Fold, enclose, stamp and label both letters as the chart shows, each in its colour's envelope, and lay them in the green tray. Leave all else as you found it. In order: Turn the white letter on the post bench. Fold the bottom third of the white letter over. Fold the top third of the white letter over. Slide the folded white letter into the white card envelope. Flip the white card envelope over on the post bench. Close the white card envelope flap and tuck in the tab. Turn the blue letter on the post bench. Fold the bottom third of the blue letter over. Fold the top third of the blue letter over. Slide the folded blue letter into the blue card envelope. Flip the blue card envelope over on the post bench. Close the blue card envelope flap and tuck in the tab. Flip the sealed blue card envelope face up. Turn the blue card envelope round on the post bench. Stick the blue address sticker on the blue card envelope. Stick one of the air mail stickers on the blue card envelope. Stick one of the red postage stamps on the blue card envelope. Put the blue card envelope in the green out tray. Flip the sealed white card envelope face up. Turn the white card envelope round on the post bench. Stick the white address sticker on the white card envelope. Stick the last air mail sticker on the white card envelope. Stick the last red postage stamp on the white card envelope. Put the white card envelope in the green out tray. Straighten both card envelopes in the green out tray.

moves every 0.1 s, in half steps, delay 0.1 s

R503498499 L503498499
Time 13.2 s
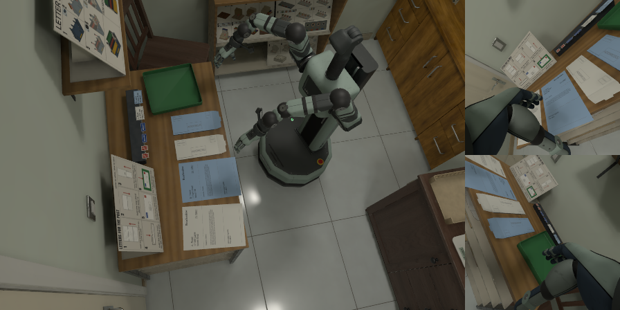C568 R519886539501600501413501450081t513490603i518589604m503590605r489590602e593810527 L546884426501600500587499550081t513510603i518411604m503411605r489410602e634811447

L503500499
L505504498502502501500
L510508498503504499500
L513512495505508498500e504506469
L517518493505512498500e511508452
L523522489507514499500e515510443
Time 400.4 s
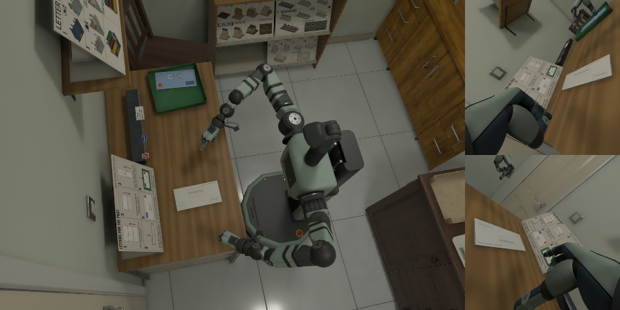C568 R500906430478594473440466428061t513489603i513589604m505536562r492533555e566871516 L524905322469594515584534459000t518463568i514460605m505463562r492467556e607821294

hold
hold
R504498501 L502498500
R498500500t500501500i500494501 L500500500
R487504506500506502500t500505501i500491501
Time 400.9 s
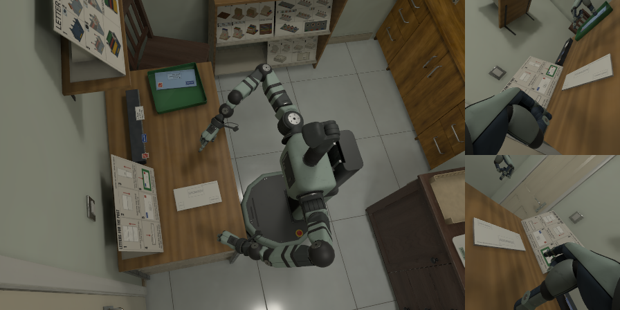C568 R499906430478594473440466428061t513489603i513589604m505536562r492533555e566871516 L523905322469594515585534459000t518463568i514460605m505463562r492467556e607821294

R476506515499514506500t499508501i499488501
R458510526496524512500t499510501i499489501
R442516534496532516500t500511500i500489500
R432518538495538518500t500511500i500489500
R427520540495540519500t500511500i500489500
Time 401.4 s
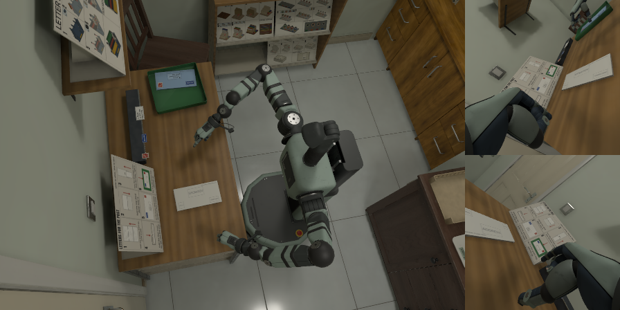C568 R490909435467591476431460439042t513500605i512573605m505536562r492533555e567872516 L523905322469594515585534459000t518463568i514460605m505463562r492467556e607821294

R427520540495540519500t500511500i500489500
R425520542495540519500t500511500i500495500
R425518542495540519500t500510500i500495500
R427518540495540519500t500506500i500498500
R425520540495540519500t500504499i501490498
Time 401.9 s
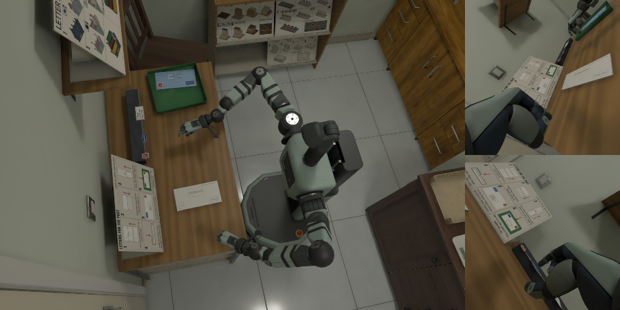C568 R468914447445583489422445469020t513516604i513561605m505536562r492533555e561876513 L523905322469594515585534459000t518463568i514460605m505463562r492467556e607821294

R423520539497540520500t500499500i500499500
R425520540497540520500t500502500i500499500e450532458
R426518538495540519500t500507499i500495499e445536449
R424518537495540519500t502520495i503482494m500500498r500500498e440536439
R424516537495538519500t500501500i500501500m500501500r500501500
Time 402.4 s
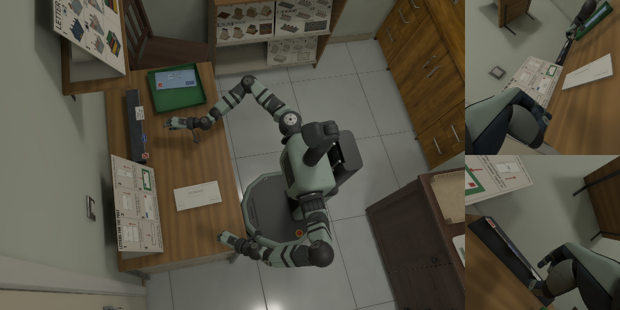C568 R447920459431572510427431500013t513520604i513556605m505536562r492533555e548883504 L523905322469594515585534459000t518463568i514460605m505463562r492467556e607820294

R424518537495536518500
R428518534498534516500r500500501
R439518527498524512500m500500501
R450516521499512508500
R461512517
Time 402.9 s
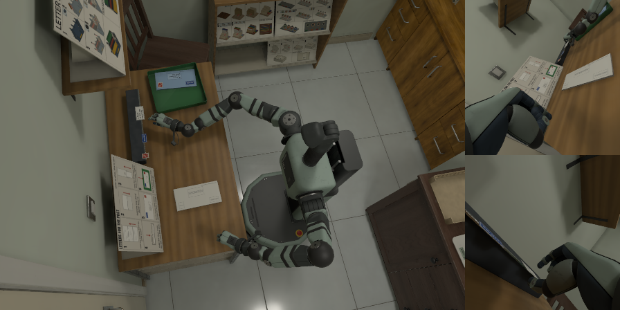C568 R427926470428563530442422523013t513522604i513557605m505537562r492534555e535891485 L523905322469594515585534459000t518463568i514460605m505463562r492467556e607820294

R472510512
R487506506
hold
R502498500
hold
hold
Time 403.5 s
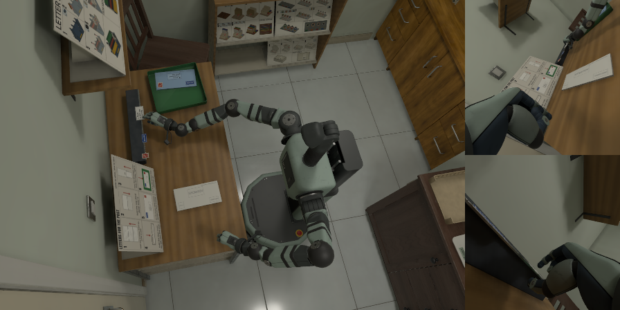C568 R420929472428562531443421524013t513521604i513557605m505537562r492534555e532894477 L523905322469594515585534459000t518463568i514460605m505463562r492467556e607820294

R498498502
R491498505
R487496506
R485496508
R487498508
R491498507
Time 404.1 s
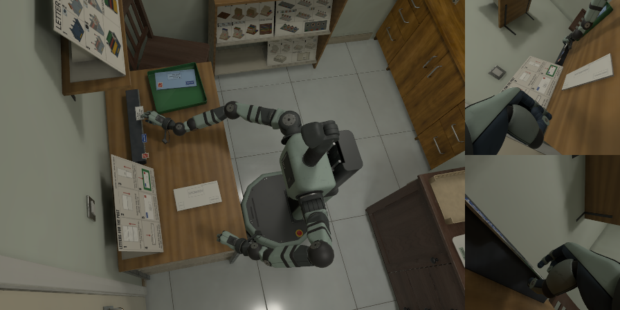C568 R417928474428562531443421524013t513521604i513557605m505537562r492534555e531895474 L523905322469594515585534459000t518463568i514460605m505463562r492467556e607820294

R497498504
hold
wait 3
Rt500503500i500499500
Rt500505500i500497500
hold
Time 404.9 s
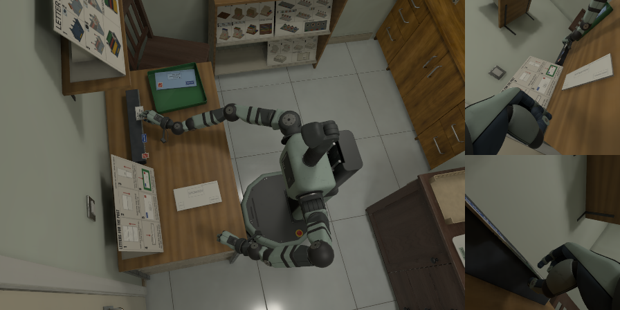C568 R415929475428562531443421524012t513522604i513557605m505537562r492534555e530895472 L523905322469594515585534459000t518463568i514460605m505463562r492467556e607820294

Rt500504500i500497500
Rt500503500i500497500
Rt500503500i500497500
Rt500503500i500497500
Rt500503500i500496500
Rt500503500
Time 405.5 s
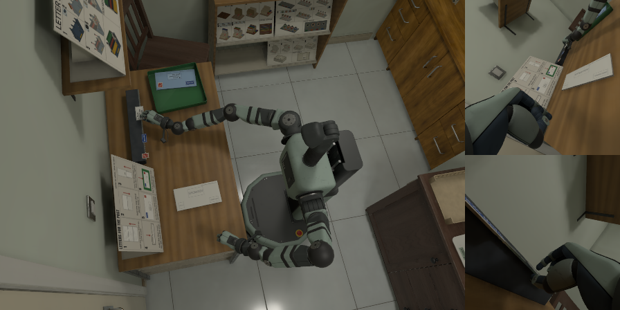C568 R415929475428562531443421524003t513529604i513552605m505537562r492534555e530895472 L523905322469594515585534459000t518463568i514460605m505463562r492467556e607820294

Rt499504500i500496500
Ri500496500
Rt500504500i501496500
Rt500504500i500496500
Rt500502500i500499500
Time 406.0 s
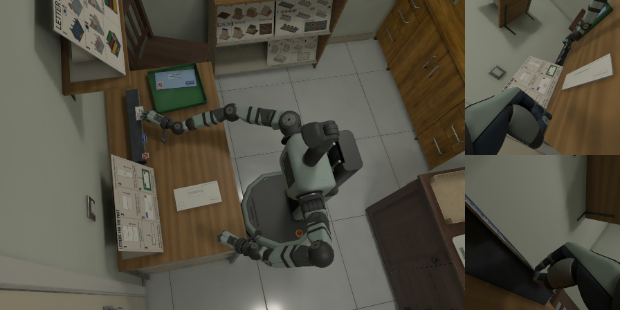C568 R415929475428562531443421524000t512534604i514546606m505537562r492534555e530895472 L523905322469594515585534459000t518463568i514460605m505463562r492467556e607820294

R502498500t501503498i501496498m500500499
Rt501507497i501491496m500500497r500500498
Rt501506497i501493497
Ri501493498m500500497r500500497
Rt501506498m500500497
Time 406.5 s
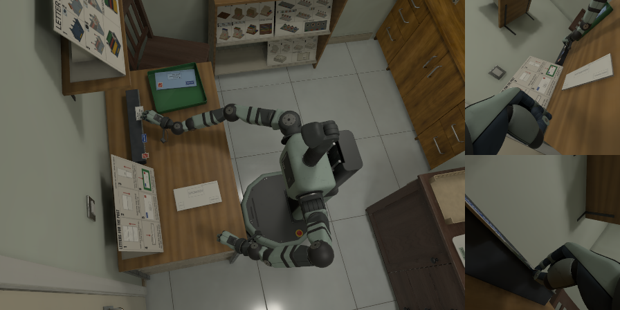C568 R415929475428562531443421524000t512535604i514545605m505537560r492534554e530895472 L523905322469594515585534459000t518463568i514460605m505463562r492467556e607820294

Rr500500498
Rt501506498i501493497m500500497r500500498
R504494501i501492497r500500498
R502486502t501507498m500500498r500500498
R501478506m500500498r500500498
R499472508t501508497m500500498r500500498
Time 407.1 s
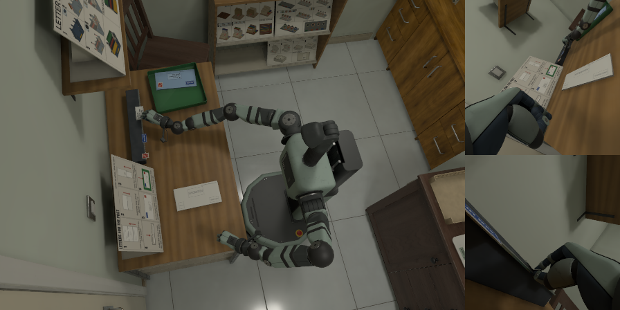C568 R415927475428562531443421524000t512535604i514544605m505537556r492534550e530894472 L523905322469594515585534459000t518463568i514460605m505463562r492467556e607820294

R498470512t501505498i501496498m500500498r500501498
R498468512t501505498i500497499r500501499
R498462512t501508497m500501500r500502500
R498464512t502509497i501496498e499492504
R496464512t501504499i500498499m500500501
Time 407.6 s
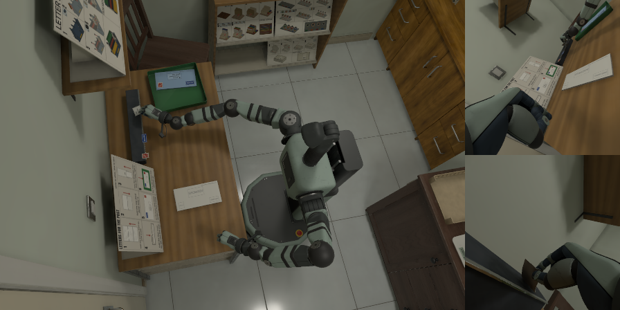C568 R414918478427562531443421524000t512535603i514544605m505538554r492536548e530890476 L523905322469594515585534459000t518463568i514460605m505463562r492467556e607820294

R496462512t501503499r500500501
R501456508i500497499m500499501
R508458499500496500500
R521468483500490500500
R542486460500480498500
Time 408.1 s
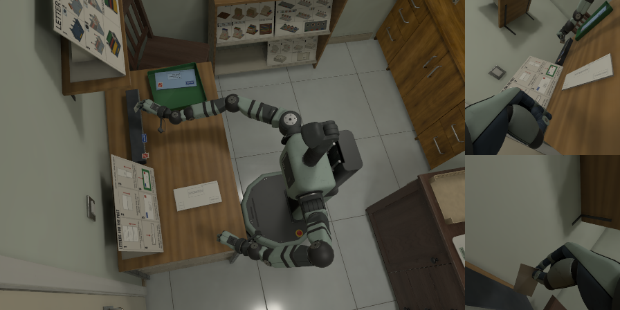C568 R414908478427562529443421522000t512535603i514545605m505537555r492536549e532885482 L523905322469594515585534459000t518463568i514460605m505463562r492467556e607820294

R559500444501472496500
R564504437503470496500i501496499m500500501e537498554
R567506431502468498500t502505499i501495499 L497500506
R567508429500466498500t502506498i501494498m500500499 L485504518500502500500
R565506431501468496500t502507498i501493498r500500499 L471508534500504500500
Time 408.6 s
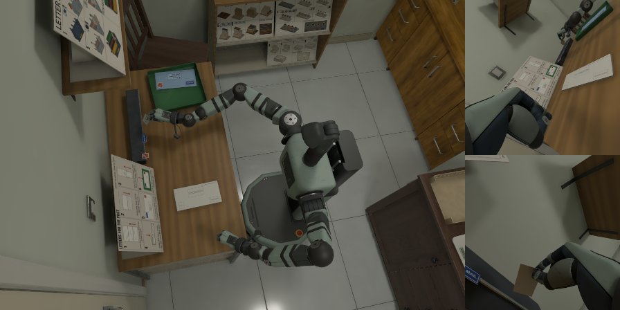C568 R431909460423563508437423504000t513535604i514544605m505537556r492536549e541883496 L522905324469594515584534459000t518463568i514460605m505463562r492467556e605821295

R565506431501468496500t501508497i501492497m500500498r500500498 L454512550500504500500
R564506433501468496500t502510496i502491496m500501498 L445516561500506500500
R564506433501466496500 L441518568500506502500
R567506431500466498500r500501499e518504517 L439516572500506502500
R566504433500468498500 L439516570502506500500
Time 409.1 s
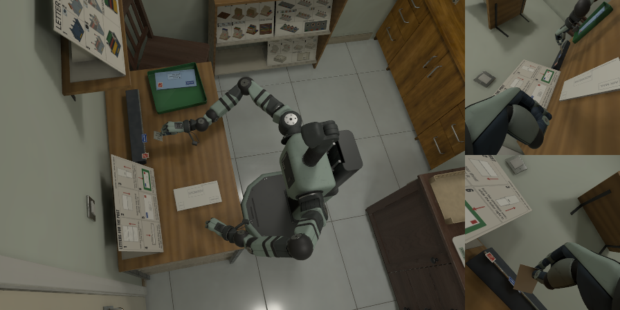C568 R446911443426566488435425486000t513536603i515544605m505538553r492536547e546881502 L508910338470594516582534455000t518463568i514460605m505463562r492467556e589822300

R564504433503468496500t501506498i500494498 L439518570502506500500
R565504429503468496500t501504499i499495499 L439518570500506502500
R565506431500468498500t501503499i499497499m500499501r500499501 L439520568500508502500
R565506431500466498500m500499502r500499502 L440526566
R563504430501466496500 L445538555500504500500
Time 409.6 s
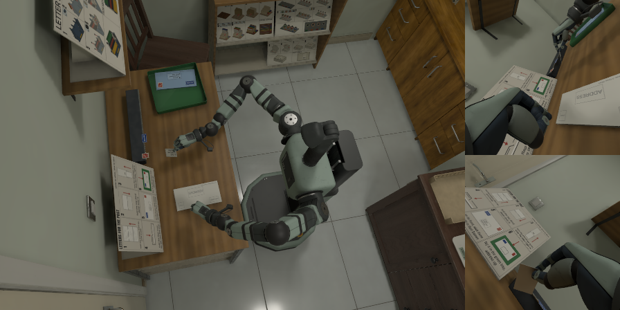C568 R465913421436568465442427464000t513535604i514544605m505537554r492536548e549881505 L490916359472594518579534449000t518463568i514460605m505463562r492467556e567830316

R565504429501468496500m500500502r500499502e493504493 L456552540
R565506429503468496500e491508491 L468554526
R565504429503466496500 L480544515502500502500
R563504430500468498500 L491526507
R565504429500468498500
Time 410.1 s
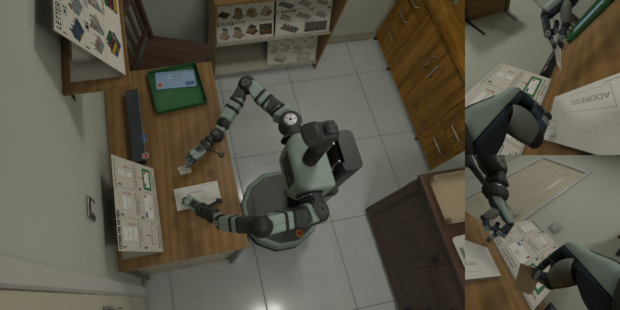C568 R481914404450570450452429449000t513535604i514545605m505537556r492535549e548881503 L481928366472594519579534448000t518463568i514460605m505463562r492467556e557841321

R563508430503468496500 L502500498
R558512436503470496500
R544518450500478498500
R524526473500488500500
R509524491500496500500
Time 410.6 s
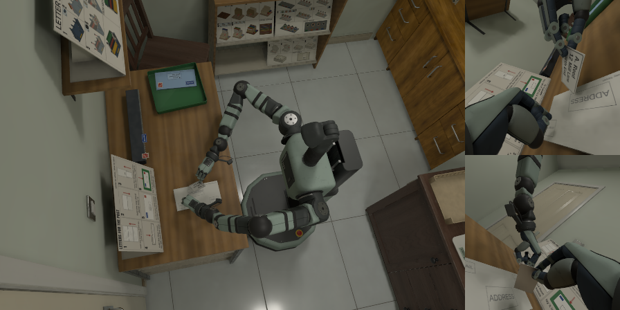C568 R495919387465572440464431437000t513535604i514545605m505537556r492535549e541883496 L481929366472594519579534448000t518463568i514460605m505463562r492467556e556842321

R504512499
hold
hold
hold
hold
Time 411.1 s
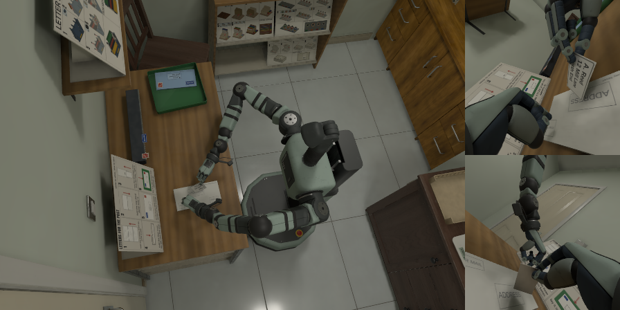C568 R496921387466572439465430437000t513535604i514545605m505537556r492535549e541884496 L481928366472594519579534448000t518463568i514460605m505463562r492467556e556842321

R500498500
hold
R500498500
hold
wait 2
R489498490500506500500
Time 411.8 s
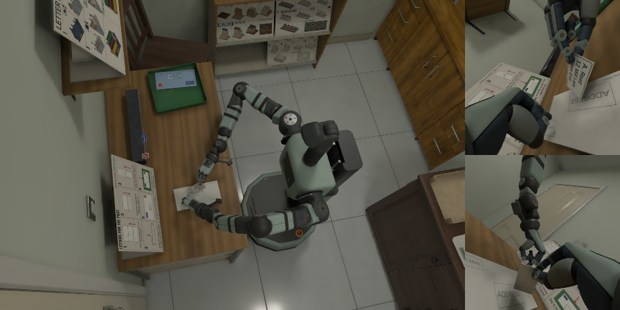C568 R495921387466572440465430437000t513535604i514545605m505537556r492535549e541884496 L481928366472594519579534448000t518463568i514460605m505463562r492467556e556842321

R477500480500512500500
R473504478500514500500e482514473
R475508480500514500500e484518473
R491514491
R506516501
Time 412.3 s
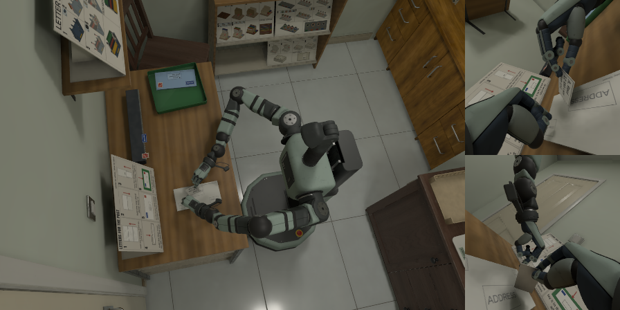C568 R489923383460572443458431441000t513535604i514545605m505537556r492535549e537887490 L481929366472594519579534448000t518463568i514460605m505463562r492467556e556842321

R515518506500502500500
R518520505
R514520504
R512518504
R512518504
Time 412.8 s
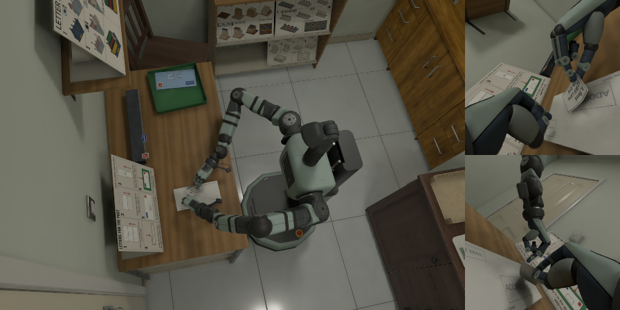C568 R492928384459572444458431442000t513535604i514545605m505537556r492535549e538889491 L481928366471594519579534448000t518463568i514460605m505463562r492467556e556842321

R512518504
R512518502
R508516501
R506516501
R506514501
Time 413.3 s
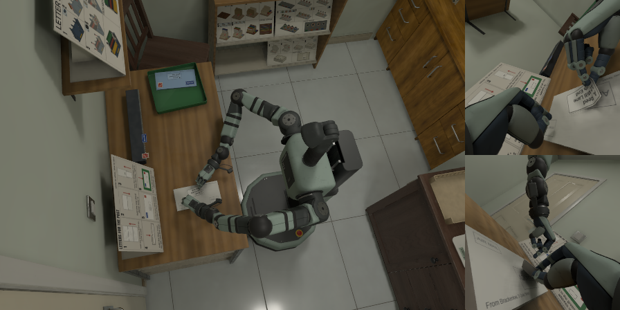C568 R494933385460572444458431442000t513535604i514545605m505537556r492535549e539892491 L481928366472594519579534448000t518463568i514460605m505463562r492467556e556842321

R506514501
R506512501
hold
hold
hold
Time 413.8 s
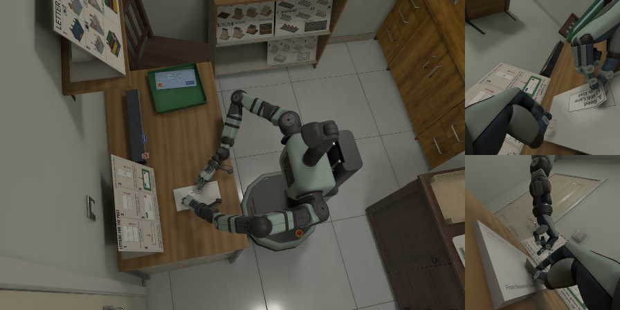C568 R495936385460572444458431442000t513535604i514545605m505537556r492535549e540893491 L481928366472594519579534448000t518463568i514460605m505463562r492467556e556842321

L504504515
L508508531
L510512544
R502500500 L511514550
L510520542
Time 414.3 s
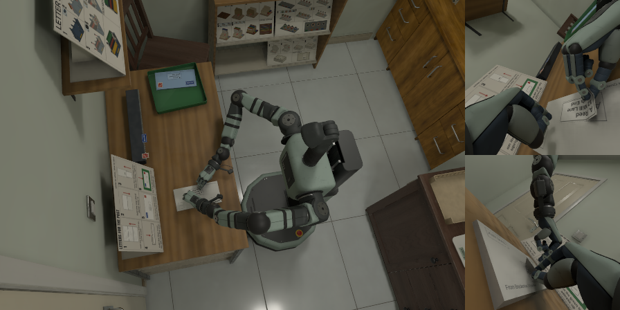C568 R495936385460572444458431442000t513535604i514545605m505537556r492535549e540893491 L483931375472594519579534448000t518463568i514460605m505463562r492467556e554843326

L508524529
L504526513
L502522502
L502514498
hold
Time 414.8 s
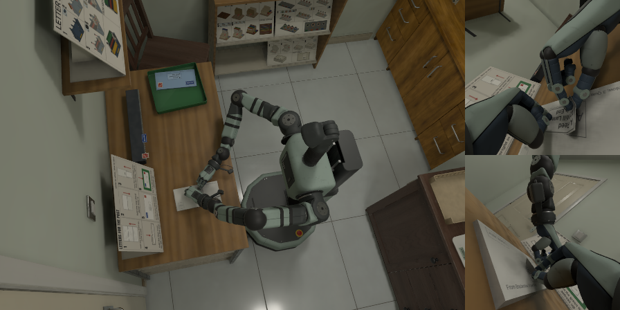C568 R495936385459572444458431442000t513535604i514545605m505537556r492535549e540893491 L483936379471594519578535449000t518463568i515461604m505463562r492467556e552847329

hold
Rt501503499
Rt500501500i500499500 Li500499500
R500498498t500499500i500501500
hold
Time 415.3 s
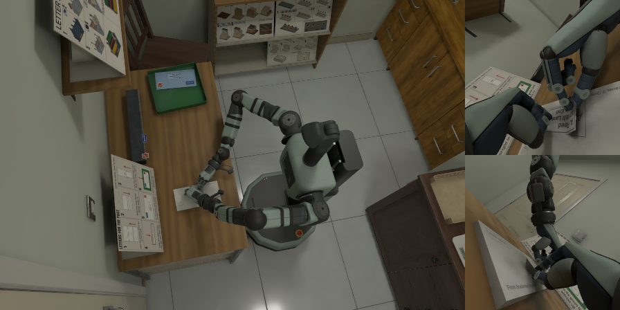C568 R495936385459572444458431442000t512535604i514545605m505537556r492535549e539894491 L483936379471594520578535449000t518463568i515460604m505463562r492467556e552847329

Rt500499500i500501500 Li500498501
Rt501498500i500502500 Li499497501
Rt500496500i499504500
Rt501492500i499506500m500500502r500500502 Li500499500
Rt501491500m500499503r500499504
